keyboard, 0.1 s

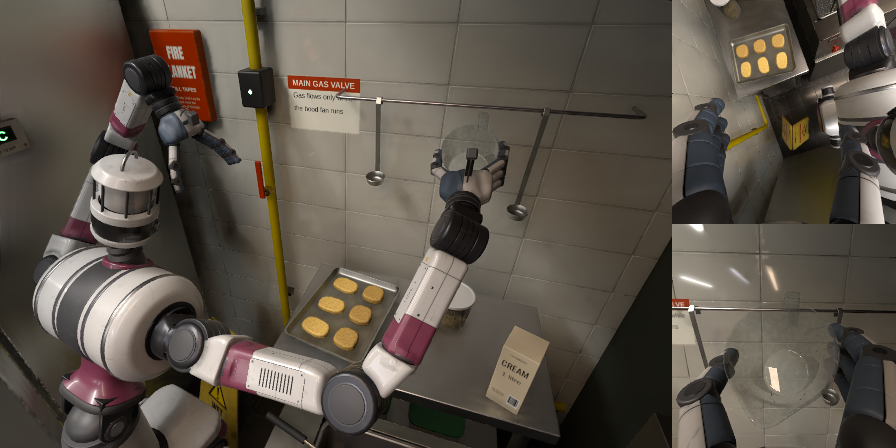R 272 288 703, 32 -23 92, 93 -9 -35, 101, tips 0 -62 145, 23 56 147, 0 57 147, -23 55 147. L -312 355 790, 40 91 -15, -67 17 -73, 126, tips 0 76 145, 23 -74 147, 0 -74 147, -23 -74 147. Camera 1630, -1 54 84, 100 1 0

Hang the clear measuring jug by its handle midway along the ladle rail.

R> d2 r13 w6 q3 l2 x15
